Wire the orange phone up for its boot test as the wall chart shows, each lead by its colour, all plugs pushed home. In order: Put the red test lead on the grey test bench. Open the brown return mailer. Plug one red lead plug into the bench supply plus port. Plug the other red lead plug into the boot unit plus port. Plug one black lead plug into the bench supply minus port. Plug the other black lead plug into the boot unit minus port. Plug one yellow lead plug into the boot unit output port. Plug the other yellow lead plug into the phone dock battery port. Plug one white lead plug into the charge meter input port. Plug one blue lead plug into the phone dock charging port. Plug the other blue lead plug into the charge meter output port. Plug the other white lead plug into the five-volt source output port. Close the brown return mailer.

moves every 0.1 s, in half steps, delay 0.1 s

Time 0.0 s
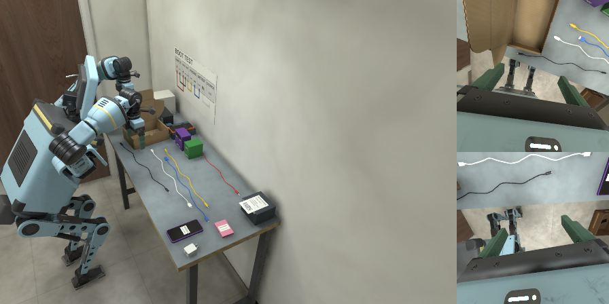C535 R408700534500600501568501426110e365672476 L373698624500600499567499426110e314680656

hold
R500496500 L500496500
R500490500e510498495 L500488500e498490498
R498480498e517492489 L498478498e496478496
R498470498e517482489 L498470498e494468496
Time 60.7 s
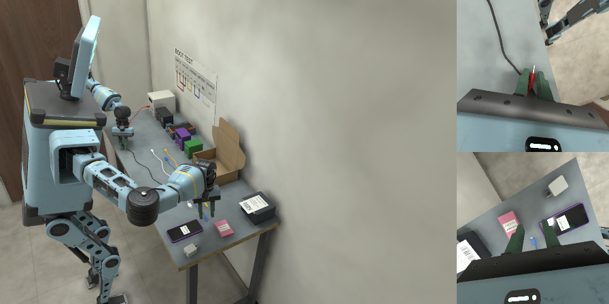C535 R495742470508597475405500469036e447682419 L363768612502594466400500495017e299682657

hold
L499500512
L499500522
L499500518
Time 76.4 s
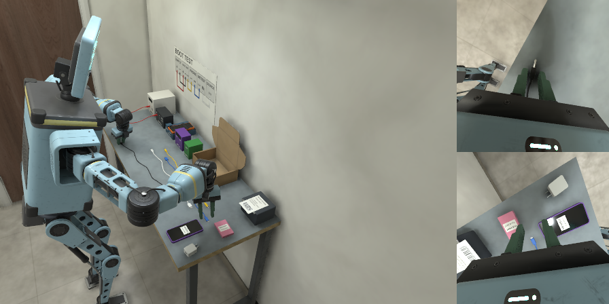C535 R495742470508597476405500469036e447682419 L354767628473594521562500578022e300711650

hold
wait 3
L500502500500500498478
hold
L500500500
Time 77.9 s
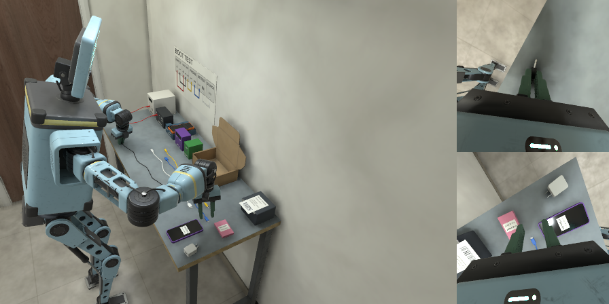C535 R495742470508597475405500469036e447682419 L354762629474594522564499577009e300707651

L502442572500542500500
L503464586500550500500
L504480592502554500500
L504490592502554500500
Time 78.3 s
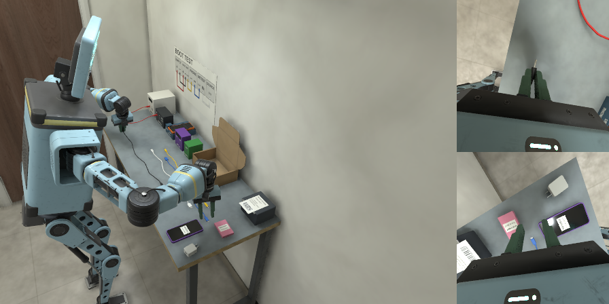C535 R495742470508597476405500469036e447682419 L355751645482594529585500553009e291696653

L504492592500554500500
L505494588500554500500
L505494590502554500500
L505496588502554500500
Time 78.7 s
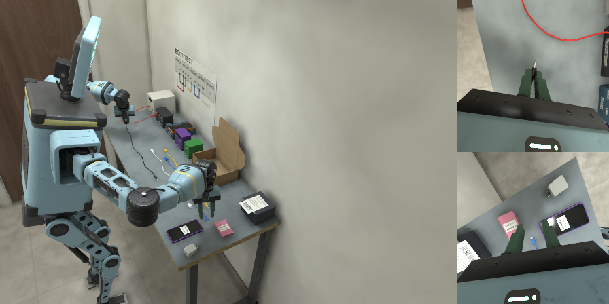C535 R495742470508597476405500469036e447682419 L356750665495594534599500514009e282688652

L505494588500554498500
L507494587500554498500
L505494586500554500500
L505494586500554500500
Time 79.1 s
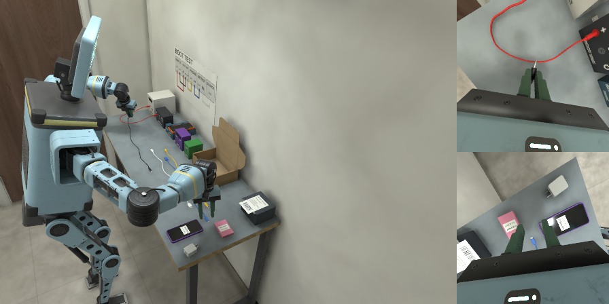C535 R495742470508597476405500469036e447682419 L357748684509594533596500474009e278684651

L505494588502556500500
L505496586502554500500
L507498587502554500500
L515504587500552500500
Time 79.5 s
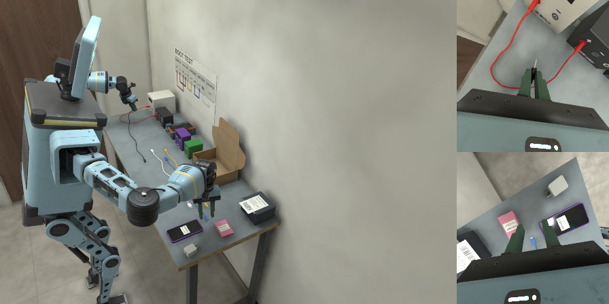C535 R495742470508597476405500469036e447682419 L357747704522594527578500438009e281686652

L525508588502548500500e569532518
L534518570502534502500
L537524548502518502500
L525520522
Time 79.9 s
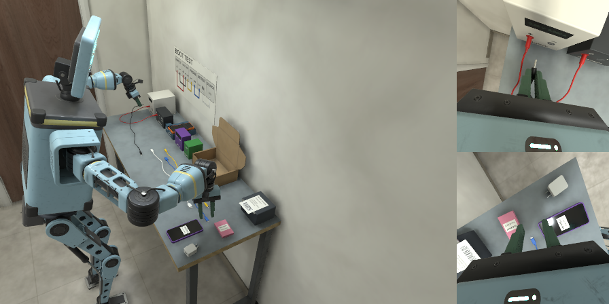C535 R495742470508597475405500469036e447682419 L363750721529594518556499417009e297693655

L508506506502502500500
hold
hold
hold
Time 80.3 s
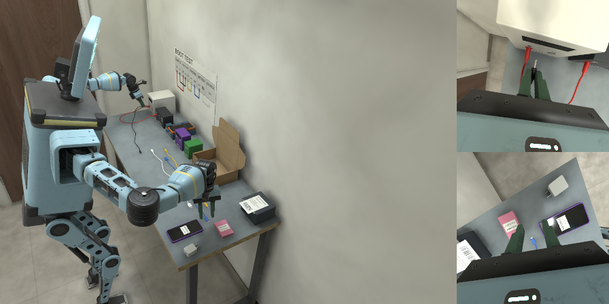C535 R495742470508597476405500469036e447682419 L365751723529594519554500416009e298694655

hold
hold
L500500500
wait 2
L517514485
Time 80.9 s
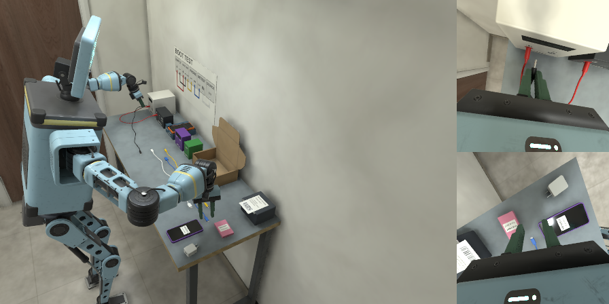C535 R495742470508597476405500469036e447682419 L365752723529594519554500416009e298694655

L534528470
L539528478
L534518494
L520508501
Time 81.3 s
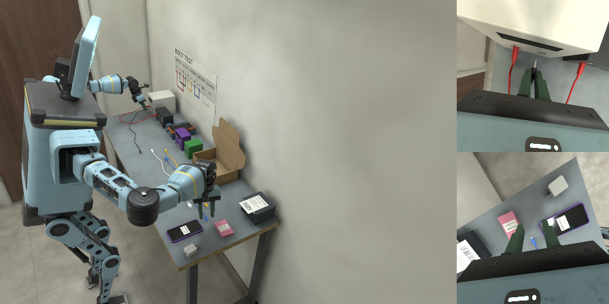C535 R495742470508597475405500469036e447682419 L372756719529594519554500416009e302697655

hold
hold
hold
L502500500
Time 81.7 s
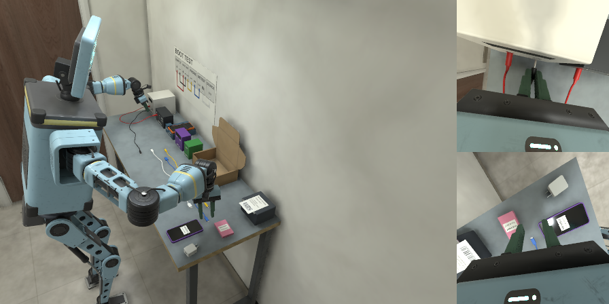C535 R495742470508597476405500469036e447682419 L373757719529594519554500416009e303697655

L504500502
L508500504
L510500505
L512500507
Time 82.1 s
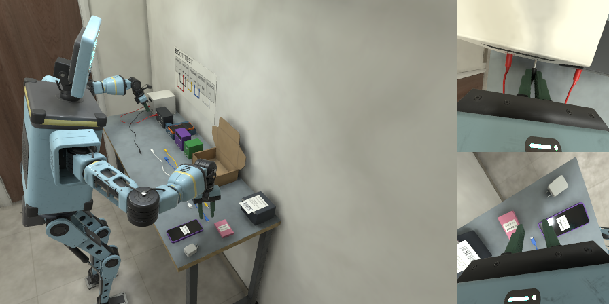C535 R495742470508597476405500469036e447682419 L374757719529594519554500416009e305698655

L510502507
L511502509
L513502509500500500500
L511502509
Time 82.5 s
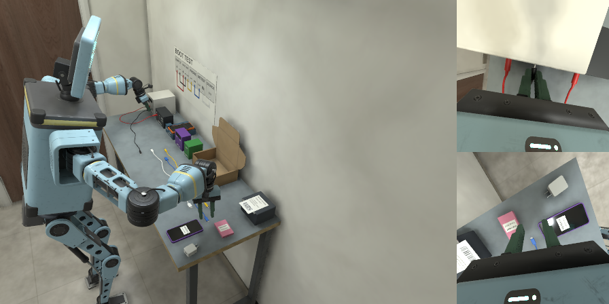C535 R495742470508597476405500469036e447682419 L376757720529594518554500416009e307698655

L513504509
L515504511
L519504513
L502504502500500500500
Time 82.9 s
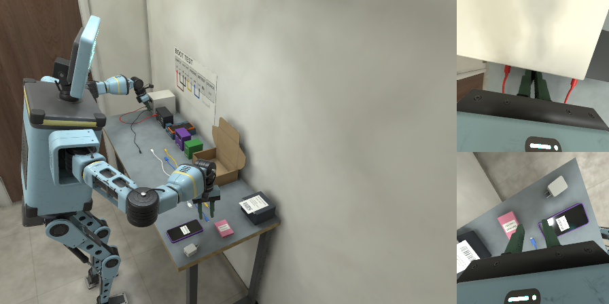C535 R494742469508597476405500469036e447682419 L377757721528594518554500416009e311698655

hold
L496502498500500498500
hold
hold
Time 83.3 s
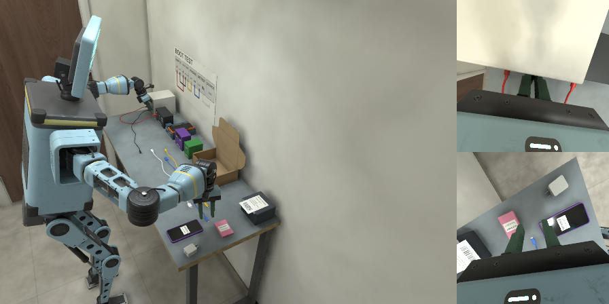C535 R495742470508597475405500469036e447682419 L377757721529594518554500416009e309698655

L498502498500500502500
L498502498500500500513
L498502498500500500500
hold
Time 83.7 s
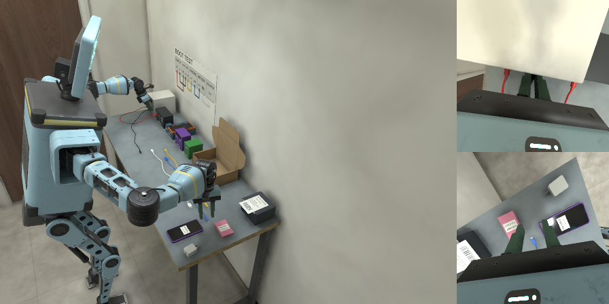C535 R495742470508597476405500469036e447682419 L377757721529594518554500416019e309698655

hold
hold
hold
L497470480500508500500
L499438456500518500500
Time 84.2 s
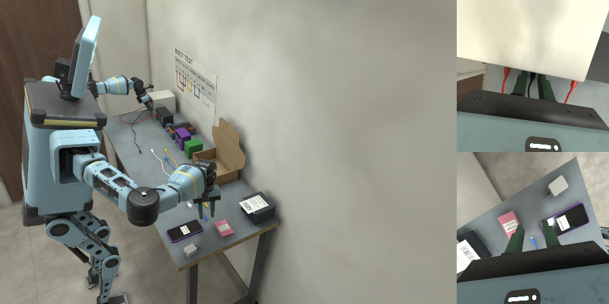C535 R495742470508597475405500469036e447682419 L377755719529594518552500415022e307697655

L502432432500530500500
L508446408500542500500
L512458395500548500500
L515464391498550500500
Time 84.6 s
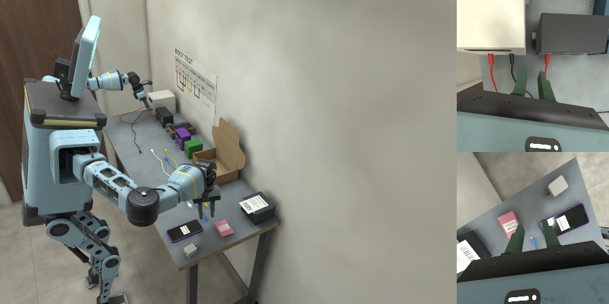C535 R495742470508597476405500469036e447682419 L378742701533594510526501403022e295692655

L515474389498550500500
L515482385498552500500
L515492383498552500500e488488499
L513496383500550500500e492492500
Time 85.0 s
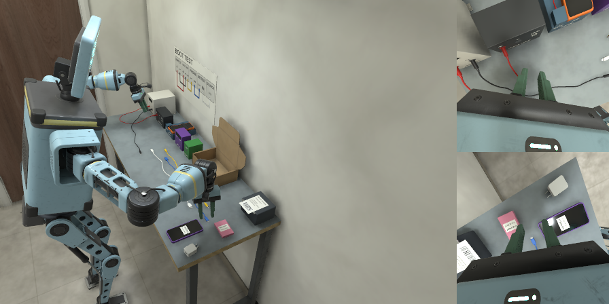C535 R495742470508597475405500469036e447682419 L382738676534594496488500401022e291690654

L513498385500550500500
L513500383498550500500
L513502385498550500500
L513508387498550500500
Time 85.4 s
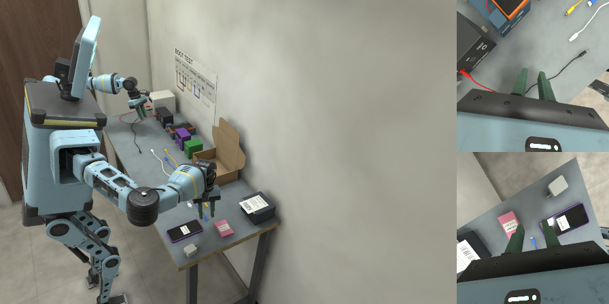C535 R495742470508597475405500469036e447682419 L385738651530594484453501412022e292691654

L513516389498550500500
L511524390500550500500
L510534394500550500500
L510546398500548500500e548534497
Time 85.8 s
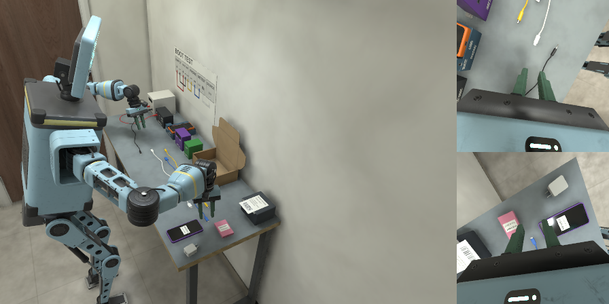C535 R495742470508597475405500469036e447682419 L387744627522594474423500436022e300698654

L510558406500544500500
L507566420498538500500
L503570446498526500500
L502560474500512500500
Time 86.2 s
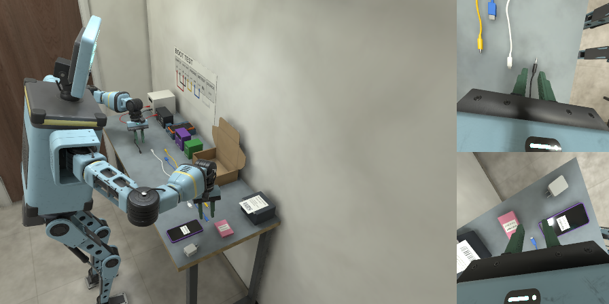C535 R495742470508597475405500469036e447682419 L389758610513594469408500460022e309707652

L501536490500504500500
hold
L500502500
hold
hold
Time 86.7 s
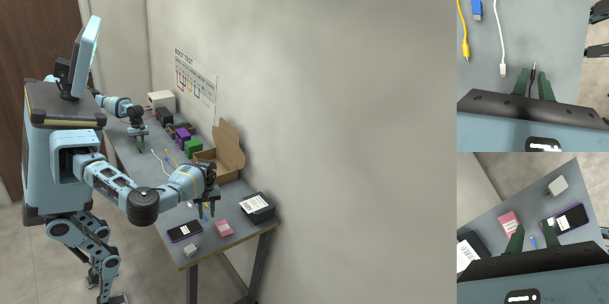C535 R495742470508597476405500469036e447682419 L389762609513594468408500462022e310709651

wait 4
L502498500
hold
hold
hold
L496514504500492500500
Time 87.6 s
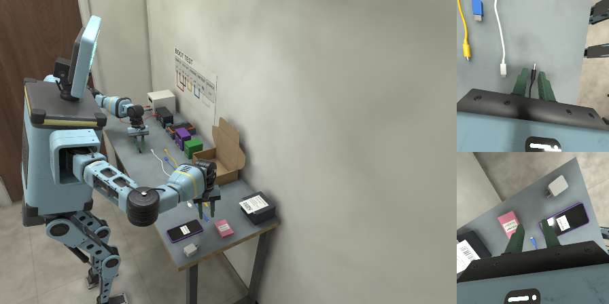C535 R495742470508597476405500469036e447682419 L390762609513594468408500462022e310709651

L492528508500486500500
L494528506500490500500
L498522502
L500512500
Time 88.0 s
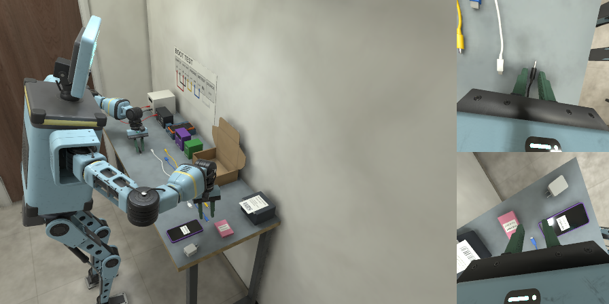C535 R495742470508597476405500469036e447682419 L388767610515594469410500456022e308710651

L500504500
hold
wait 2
L500502500500500500478
hold
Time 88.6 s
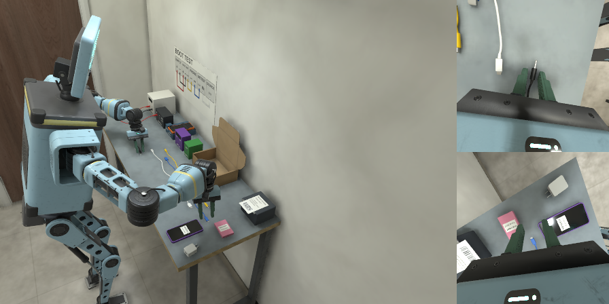C535 R495742470508597475405500469036e447682419 L388768610515594469410500456017e308710651

hold
L500500500
hold
hold
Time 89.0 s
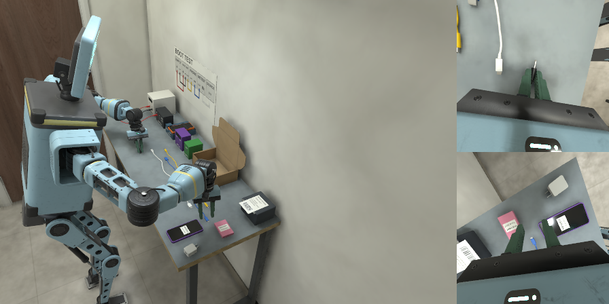C535 R495742470508597475405500469036e447682419 L388768610515594469410500456009e308710651

hold
hold
L499466514500496500500
L498434530500490500500
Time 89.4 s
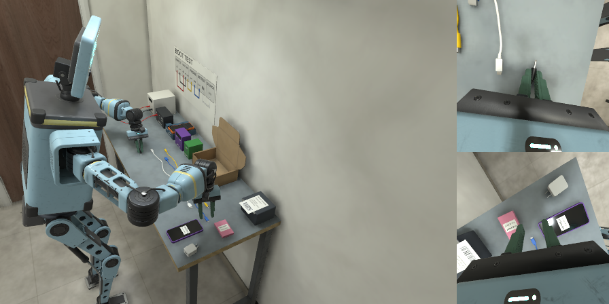C535 R495742470508597476405500469036e447682419 L388767610515594469410500455009e308710651

L497426554500476500500
L492440574498460500500
L489462581498452500500
L489480585500448500500
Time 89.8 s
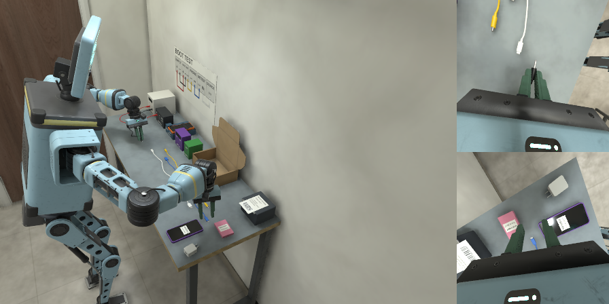C535 R495742470508597476405500469036e447682419 L387752623522594473423500436009e301702653

L489490583500446500500
L489492585500446498500
L489494585500446498500
L487496585500448500500
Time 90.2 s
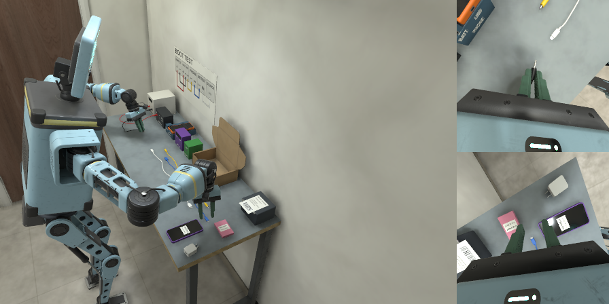C535 R495742470508597476405500469036e447682419 L384750644532594486460500408009e290695653

L487494585500448500500
L487494585500446500500
L487494585500446500500e486480499
L487494585500448500500
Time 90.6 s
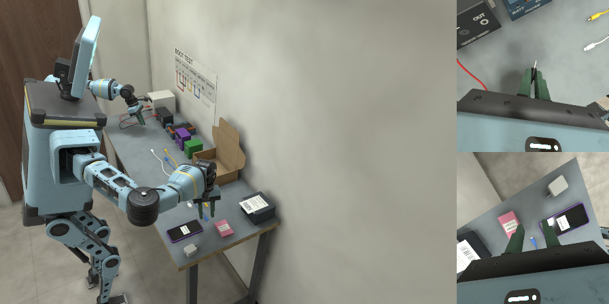C535 R495742470508597476405500469036e447682419 L381749660535594498494500400009e286692653

L485494587502448500500
L487498587502446500500
L496502592502448500500
L507508591500452500500
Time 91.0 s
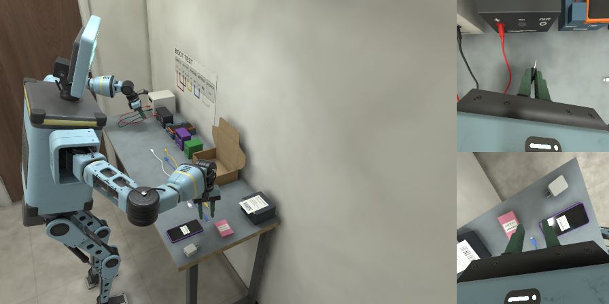C535 R495742470508597476405500469036e447682419 L378748682533593514539500408009e287691653

L522520573500466498500
L531524550502482498500
L523516523
L508506504
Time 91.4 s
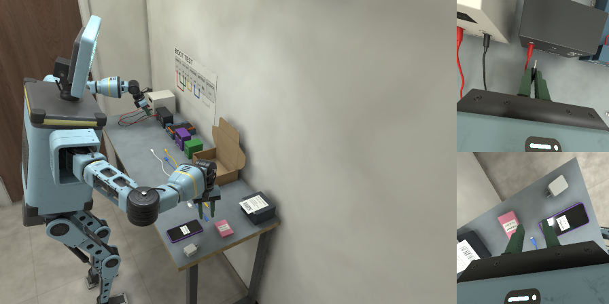C535 R495742470508597475405500469036e447682419 L383752694531593519554500416009e294695654

L500502498500500500500
hold
hold
L502500500
hold
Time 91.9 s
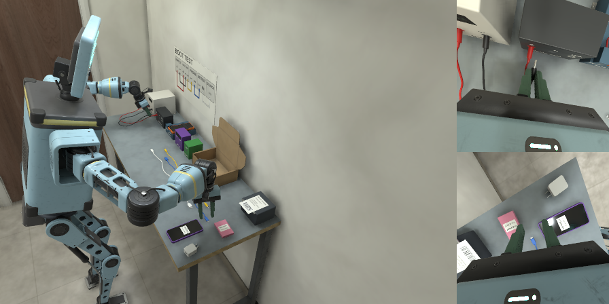C535 R495742470508597476405500469036e447681419 L383752694531593520554500416009e295696654

hold
hold
L517512483
L534524468
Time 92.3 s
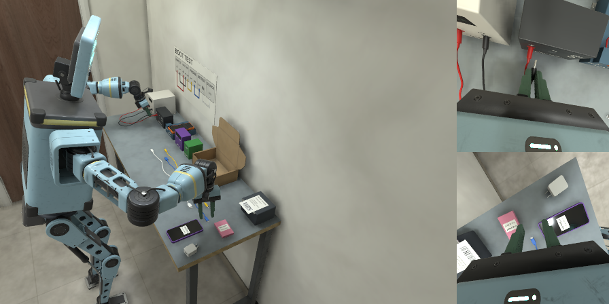C535 R495742470508597476405500469036e447681419 L384753693531593519554500416009e296697654

L540524476
L534514494
L518506501
hold
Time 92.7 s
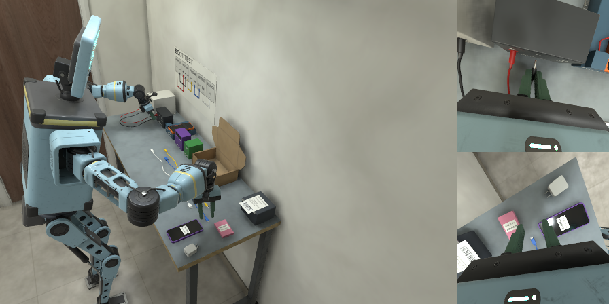C535 R495742470508597475405500469036e447682419 L391757690531593519554500416009e302701654

L500500500
hold
hold
L504500502
L508500504
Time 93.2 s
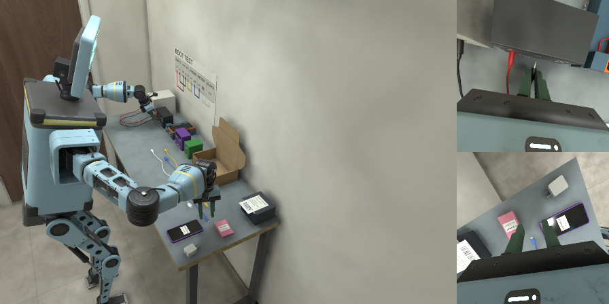C535 R495742470508597476405500469036e447682419 L391757690531593520554500416009e303701654

L510500507
L508500506
L508500506
L512498507
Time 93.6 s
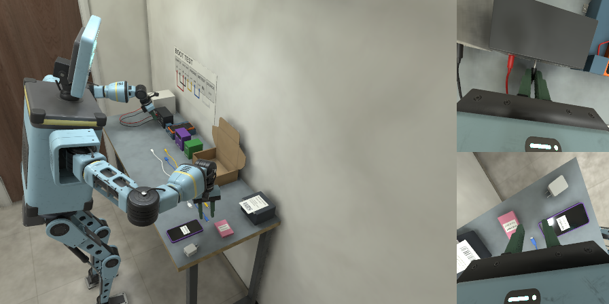C535 R495742470508597475405500469036e447682419 L393757691530593519554500416009e305701654

L512498507502500500500
L511498509
L513498509
L513498509
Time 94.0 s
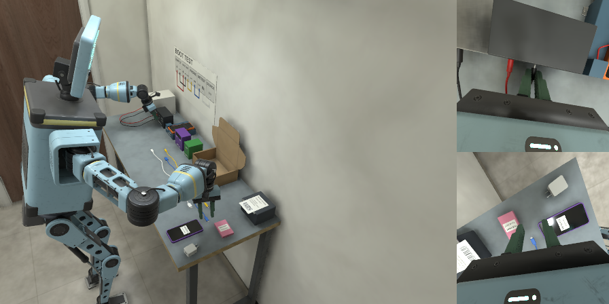C535 R495742470508597476405500469036e447681419 L394757692529594519554500416009e307702654

L515498511
L519498513
L502502502500500500500
L502500502502500496500
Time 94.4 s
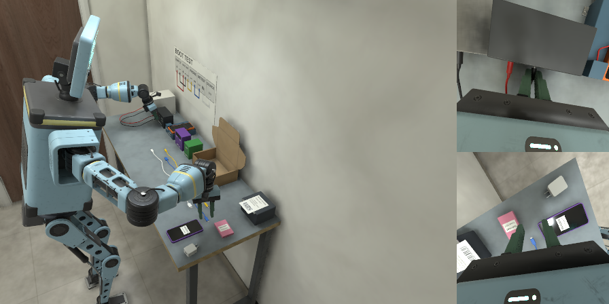C535 R494742469508597476405500469036e447682419 L395757693528594518554500416009e309702654

hold
L502500500
hold
hold
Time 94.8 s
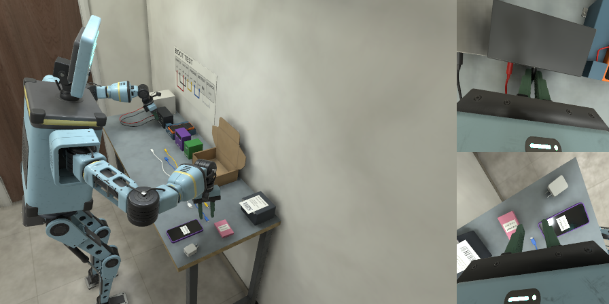C535 R495742470508597475405500469036e447682419 L395757693529594519554500416009e308702654

hold
L504498502
L508498504
L512498507502500496500
L515498511
L519498513
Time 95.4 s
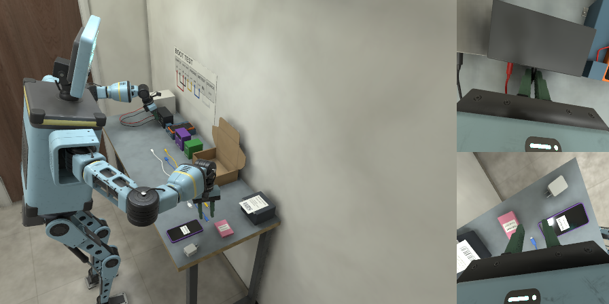C535 R494742470508597476405500469036e447682419 L395757693529594519554500416009e309702654

L521500513
L521500515
L502500502502500498500
hold
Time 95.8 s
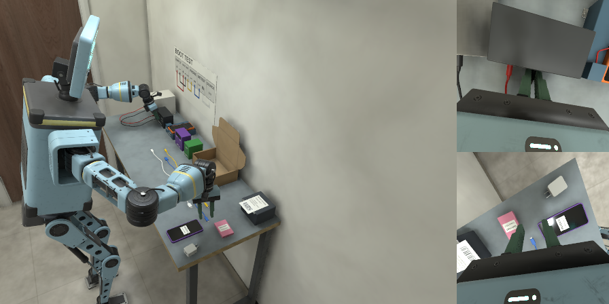C535 R494742469508597476405501469036e447682419 L396757693528594518554500416009e310702654

hold
hold
hold
hold
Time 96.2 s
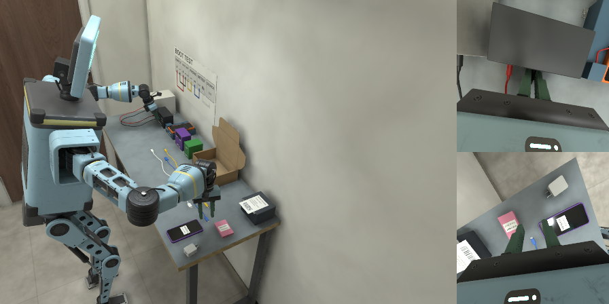C535 R495742470508597476405500469036e447682419 L396757693528594519554501416009e310702654

L504500502502500496513
L502500502
L500502500500500498500
hold
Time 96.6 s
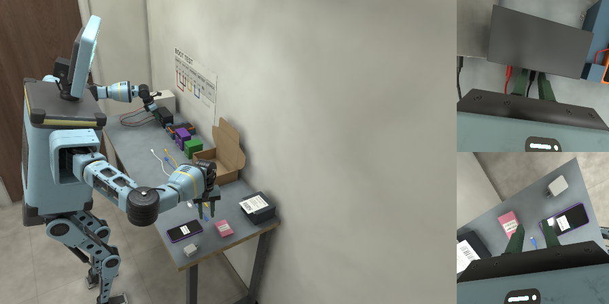C535 R495742470508597475405500469036e447682419 L396757693530593520554501416022e309702654

L498500500
hold
hold
hold
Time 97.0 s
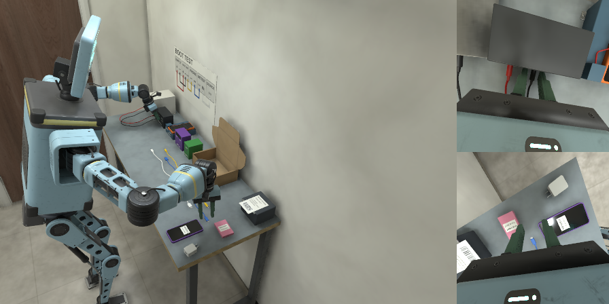C535 R495742470508597476405500469036e447682419 L396757693530593519554500416022e308702654

L490468493
L483434489
L475416484
L469418480
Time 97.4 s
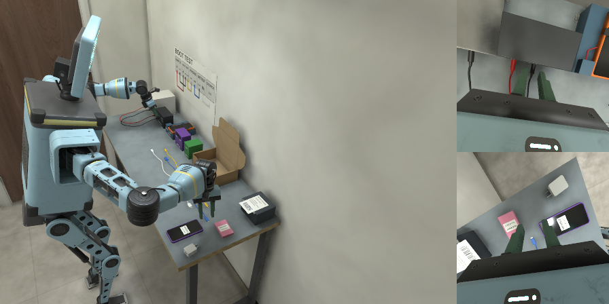C535 R495742470508597476405500469036e447681419 L393745691530593520554500416022e304698655

L471428482
L477444487
L486470493
hold
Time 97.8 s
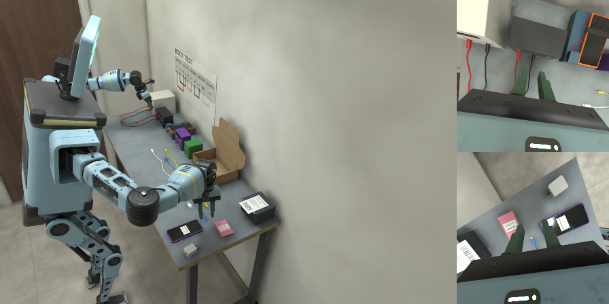C535 R495742470508597476405500469036e447681419 L387733688530593520554500416022e298693655

hold
hold
hold
B500498500
B501494500
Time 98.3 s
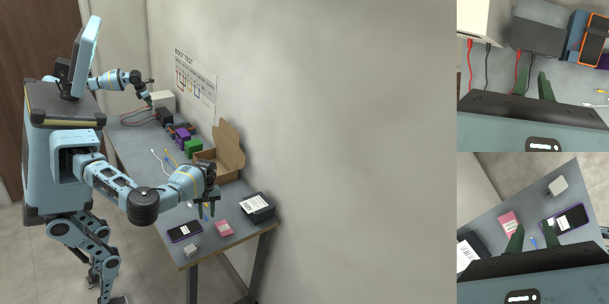C535 R495742470508597475405500469036e447682419 L387733688530593519554500416022e299693655

B502490500
B502485500
B503481500
B504478500
